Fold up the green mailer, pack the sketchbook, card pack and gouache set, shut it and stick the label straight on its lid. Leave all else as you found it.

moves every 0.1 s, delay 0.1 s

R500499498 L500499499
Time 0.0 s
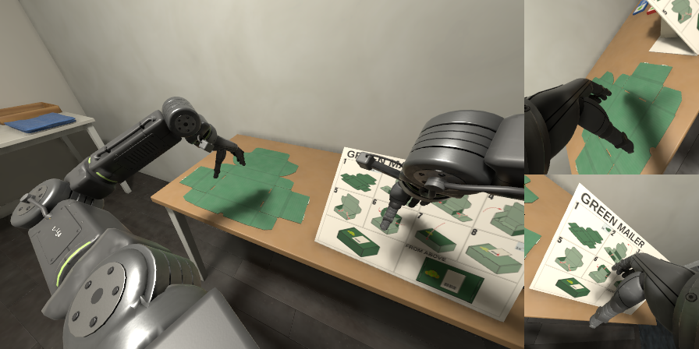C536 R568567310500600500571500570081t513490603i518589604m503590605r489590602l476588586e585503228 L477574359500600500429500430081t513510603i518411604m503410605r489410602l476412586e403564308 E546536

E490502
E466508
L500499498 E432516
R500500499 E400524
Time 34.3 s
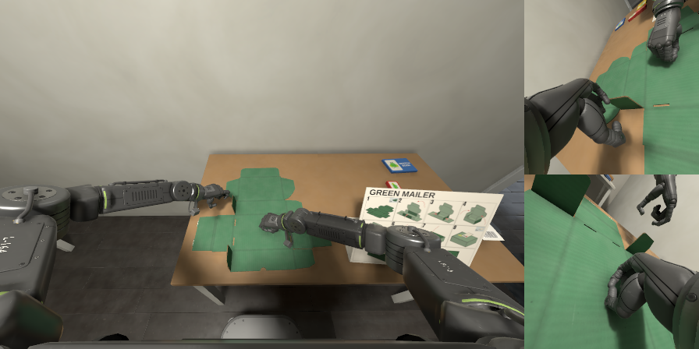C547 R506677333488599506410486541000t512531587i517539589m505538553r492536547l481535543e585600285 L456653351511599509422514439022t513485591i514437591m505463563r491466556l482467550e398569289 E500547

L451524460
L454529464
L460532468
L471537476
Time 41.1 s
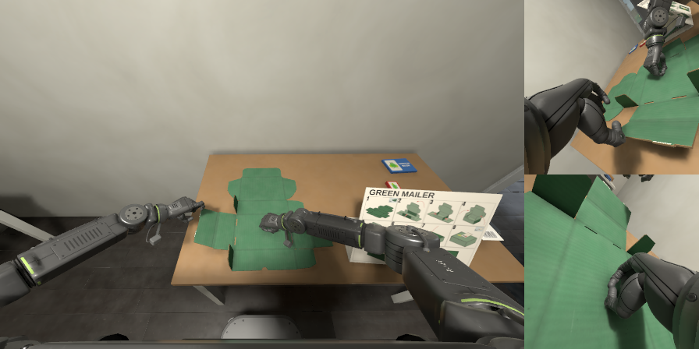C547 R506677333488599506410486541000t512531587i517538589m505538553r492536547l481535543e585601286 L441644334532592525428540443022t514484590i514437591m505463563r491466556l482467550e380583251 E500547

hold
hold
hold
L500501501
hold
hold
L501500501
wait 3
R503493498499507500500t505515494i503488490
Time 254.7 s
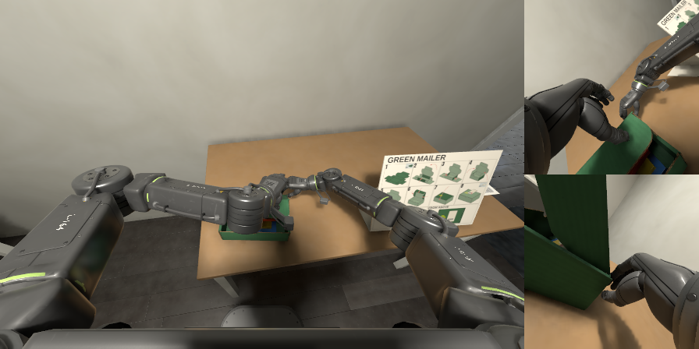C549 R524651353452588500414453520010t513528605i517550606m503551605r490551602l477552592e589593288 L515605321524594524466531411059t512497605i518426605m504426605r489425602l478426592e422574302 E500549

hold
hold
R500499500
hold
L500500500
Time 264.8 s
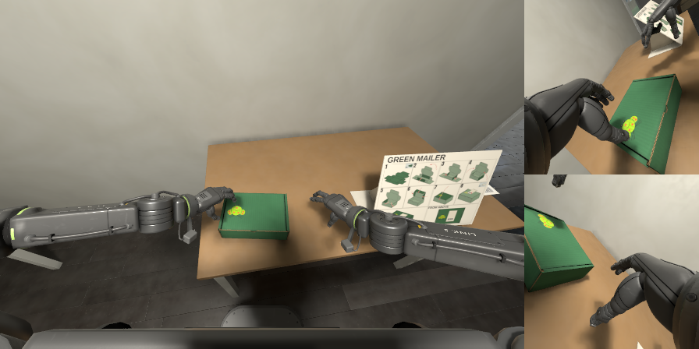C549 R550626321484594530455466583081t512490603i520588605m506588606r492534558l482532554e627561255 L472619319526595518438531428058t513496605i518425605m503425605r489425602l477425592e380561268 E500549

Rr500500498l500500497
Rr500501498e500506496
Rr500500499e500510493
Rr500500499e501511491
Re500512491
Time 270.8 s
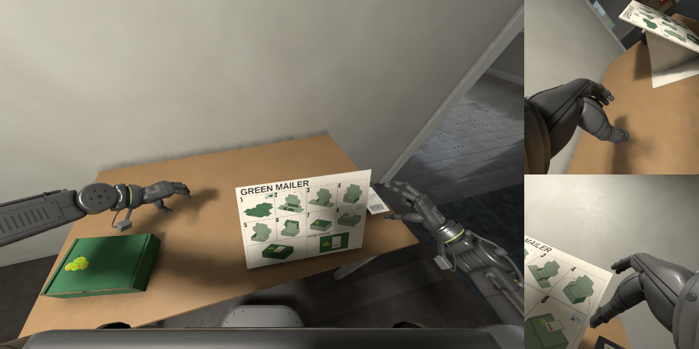C549 R592607318442552562487418556081t512490603i520589604m506589605r492534556l482533550e610592206 L433621326520597517426526438058t513496605i518425605m503425605r489425602l477425592e370553246 E500549

B512465496
B510472497
B507479497
B504487498
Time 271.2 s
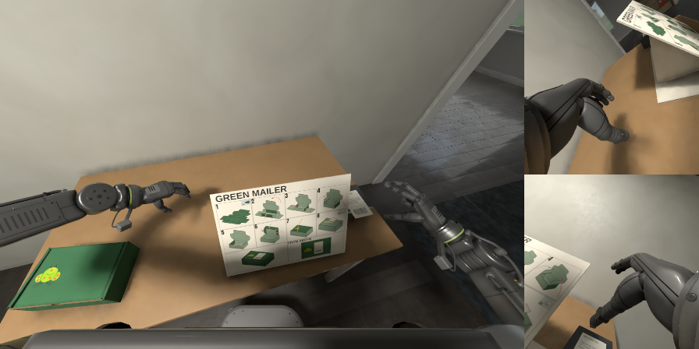C549 R592607318441552562487418556081t512490603i520589604m506589605r492534556l482533550e611592206 L433621325520597517426526438058t513496605i518425605m503425605r489425602l477425592e371553247 E500549

hold
hold
hold
hold
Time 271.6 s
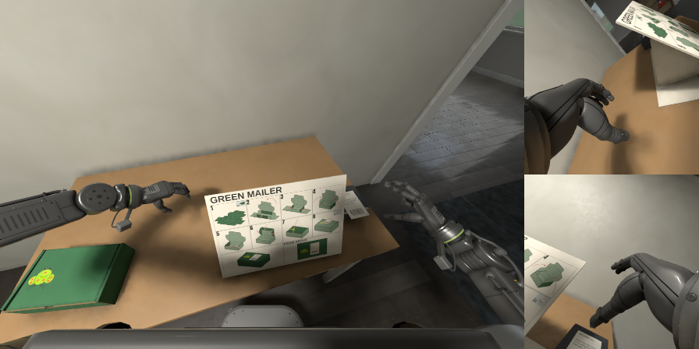C549 R592606318442552562487418556081t512490603i520589604m506589605r492534556l482533550e613592207 L433621326520597517426526438058t513496605i518425605m503425605r489425602l477425592e373553247 E500549

hold
hold
hold
hold
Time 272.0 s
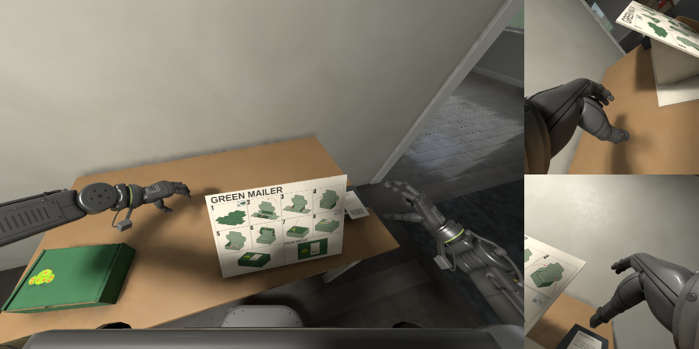C549 R592607318442552562487418556081t512490603i520589604m506589605r492534556l482533550e613593207 L433622326520597517426526438058t513496605i518425605m503425605r489425602l477425592e373553248 E500549

hold
E492500
E468500
E435500
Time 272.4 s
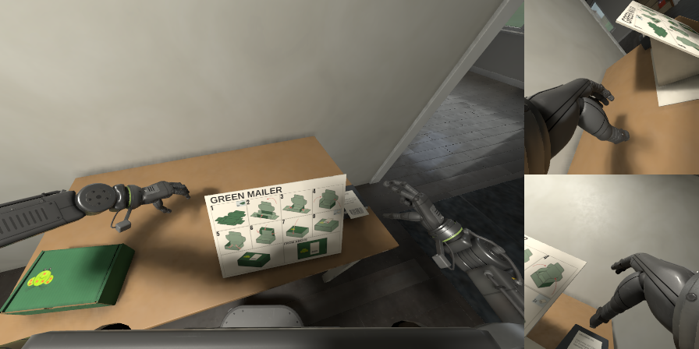C549 R591607320441552561486418556081t512490603i520589604m506589605r492534556l482533550e613592209 L431622325520597517427526437058t513496605i518425605m503425605r489425602l477425592e373553246 E499549

E403500
E383500
E382500
E400500
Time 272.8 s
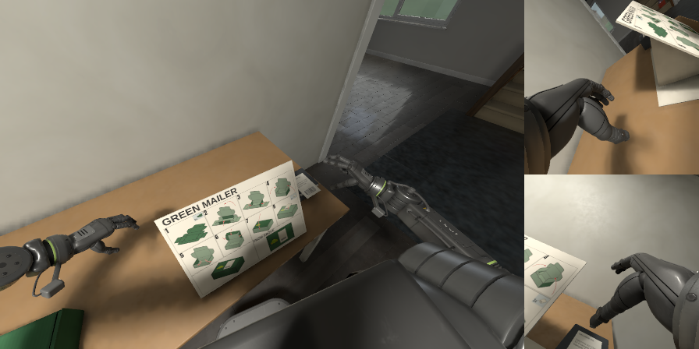C549 R549607347421552533465418546081t512490603i520589604m506589605r492534556l482533550e613592254 L400622290511597523458526413058t513496605i518425605m503425605r489425602l477425592e377553194 E476549

E434500
hold
hold
hold
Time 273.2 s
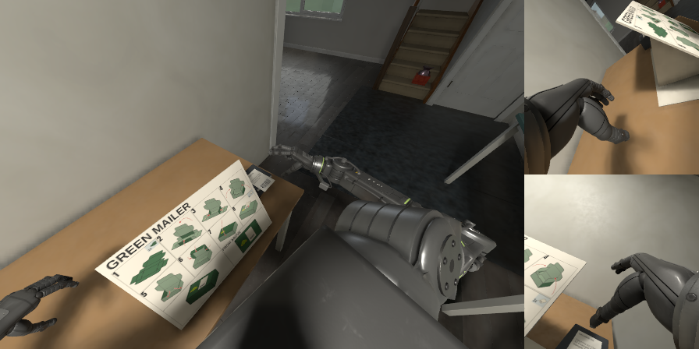C549 R514607356415552510454418534081t512490603i520589604m506589605r492534556l482533550e601593285 L387622259504597526484526405058t513496605i518425605m503425605r489425602l477425592e392553161 E460549

hold
hold
hold
R502522501t500501500i500498500m500498500
R503545502t500507501i500493501m500493500
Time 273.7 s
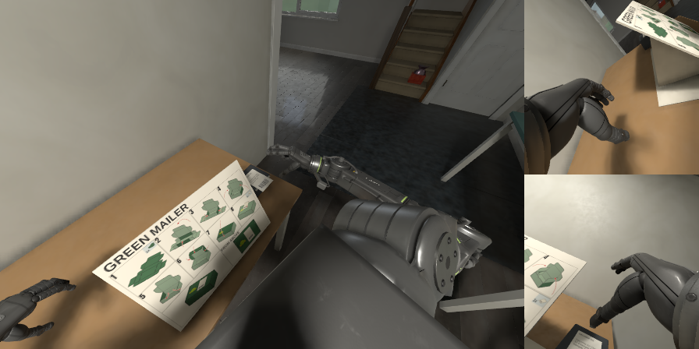C549 R513607356415552509453418533081t512490603i520589604m506589605r492534556l482533550e601593285 L387622258504597526485526405058t513496605i518425605m503425605r489425602l477425592e392553160 E459549

R504563503t500511501i500488501m500488500
R504567503t500515501i500486501m500488500
R504568503t500513500i500488500m500488500
R504564502t500512500i500489500m500488500
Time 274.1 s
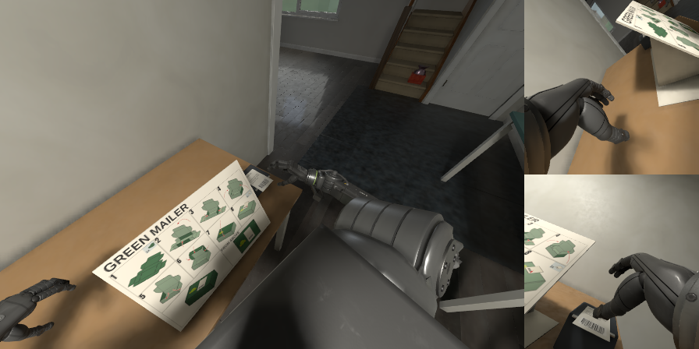C549 R514627357415551509454418533061t512502605i520575606m506577605r492534556l482533550e594601285 L387622258504597526485526405058t513496605i518425605m503425605r489425602l477425592e392553160 E459549

R503545501t500507500i500490500m500488500
R502523500t500507500i500495500m500495500
Ri500496500m500495500
R501501499t500504500
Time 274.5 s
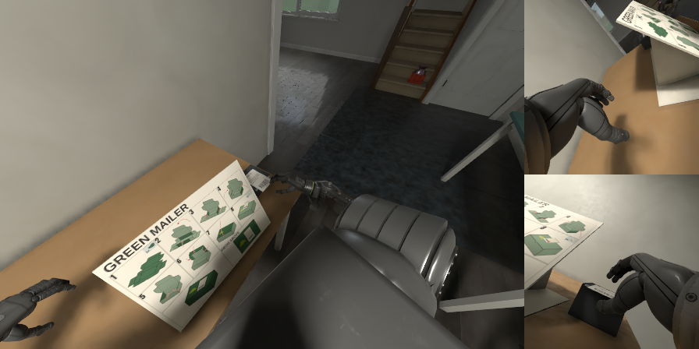C549 R515642358415551509454418533041t512512605i520565606m506566605r492534556l482533550e587608287 L387622258504597526485526405058t513496605i518425605m503425605r489425602l477425592e392553159 E459549

Ri500497500
Rt501510499i500493499m500494499r500500498l500500498
R495502503500501500500t500501500i501500500m499500500r500500499l501500500
R487506508500502500500t500499500m500501500r500500501l500500501
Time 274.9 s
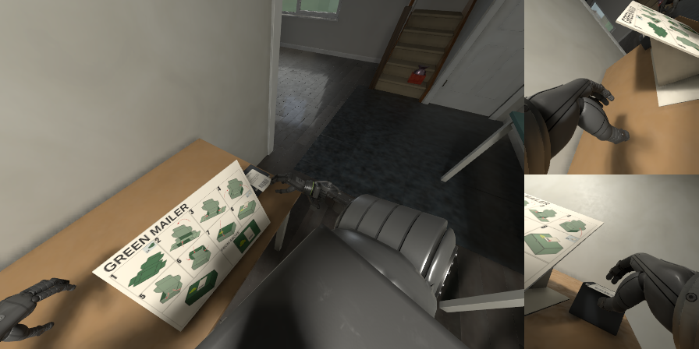C549 R515642358415552509453418534029t513519604i520560605m506561605r492534555l482533549e587608287 L387622258504597526485526405058t513496605i518425605m503425605r489425602l477425592e392553160 E459549

R480508513i500503500r500500501l500500501
R479507515
R483505512
hold
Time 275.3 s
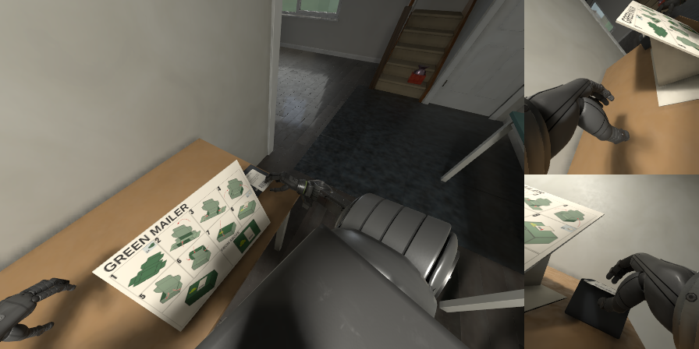C549 R508644362415552510454418534035t512516604i520563605m506563605r492534556l482533550e582610290 L387622258504597526485526405058t513496605i518425605m503425605r489425602l477425592e392553160 E459549

R497500502
hold
hold
hold
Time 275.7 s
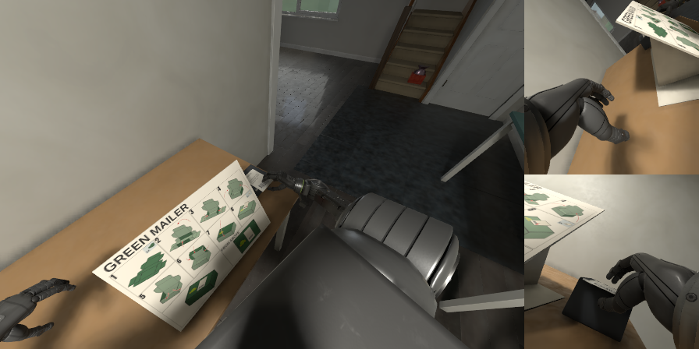C549 R507645363415552511454418534035t512516604i520563605m506563605r492534556l482533550e580611292 L387622258504597526485526405058t513496605i518425605m503425605r489425602l477425592e392553160 E459549

R500500500t500504500i500498500m500497500
Rt500506500i500496500m500495500
Ri500496500
Rt500505500i500496500m500495500
Rt500504500i500496500m500495500
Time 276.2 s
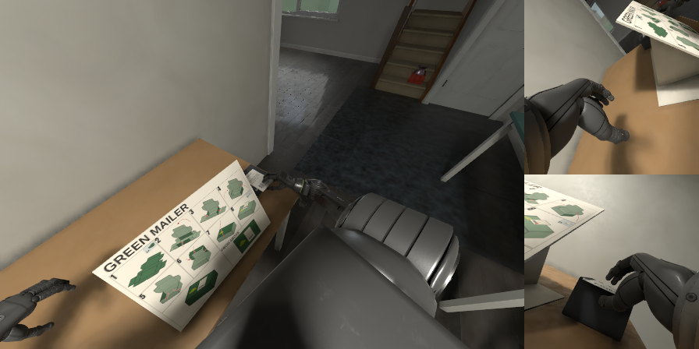C549 R507645364415552511454418534027t512520604i520559605m506559605r492534556l482533550e580611292 L387622258504597526485526405058t513496605i518425605m503425605r489425602l477425592e392553159 E459549

Rt500504500i500496500m500495500
Rt500504500i500496500m500495500
Rt500504500i500496500m500495500
Rt500504500i500496500m500495500
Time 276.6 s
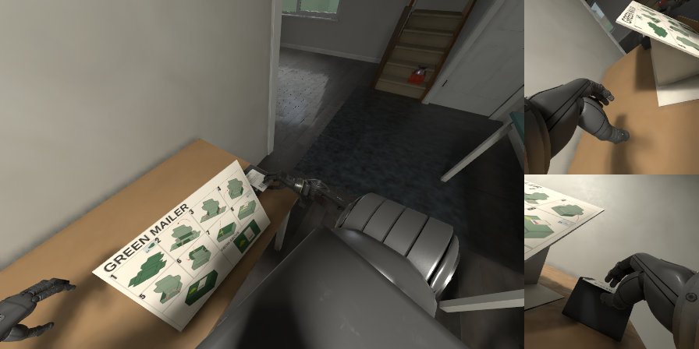C549 R506645364415552511454418534017t512525604i520555605m506553605r492534556l482533550e580611292 L387622258504597526485526405058t513496605i518425605m503425605r489425602l477425592e392553160 E459549

Rt500504500i500496500m500495500
Rt500504500i500496500m500495500
Rt500504500i500496500m500495500
Rt500505500i500495500m500499500
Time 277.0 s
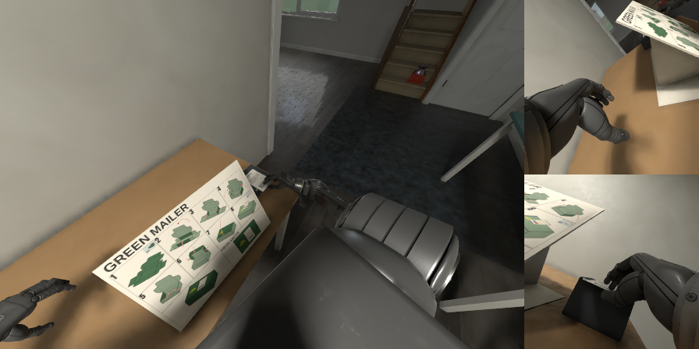C549 R506645364415552511454418534008t513529605i520550605m506548605r492534556l482533550e580611292 L387622258504597526485526405058t513496605i518425605m503425605r489425602l477425592e392553160 E459549

Rt500506500i500495500
Rt500501499i500495500
Rt500503499i500498500m499497499
Rt501516494i498494497m499490495r500500499l500500499
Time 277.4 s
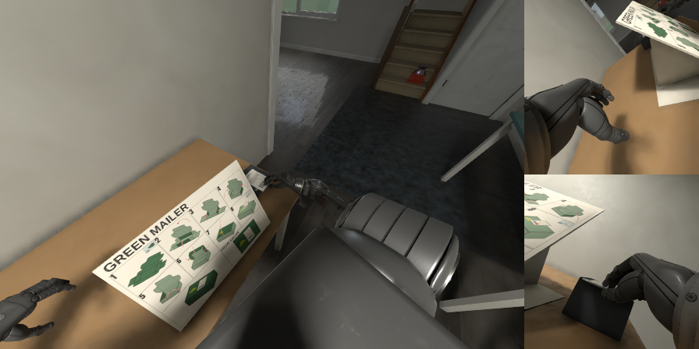C549 R507645364415552511454418534003t513532605i520545605m506549606r492534556l482533550e580611292 L387621258504597526485526405058t513496605i518425605m503425605r489425602l477425592e392553160 E459549

Rt503529486i497489494m498484492r500500497l500500498
R500499499t505536478i496484491m498480488l501500498
R500494499t505532480i496483491m497480488l501500498e502500497
R501487499m495480488r500500498l501501498
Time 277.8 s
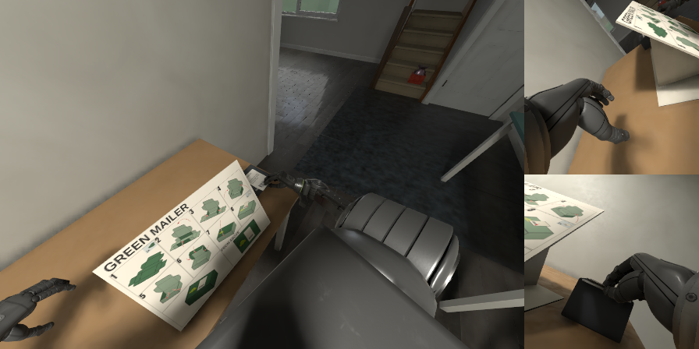C549 R506644364415552511454418534000t513536603i519544605m508547606r492534553l482533548e580611292 L387622258504597526485526405058t513496605i518425605m503425605r489425602l477425592e392553160 E459549

R503476499r500500498
R505465497i495483491m498482489r500500498l500500498
R506459496r500500498l500500498
R505458496500500500500t504526485i496484492m498485491r500500498
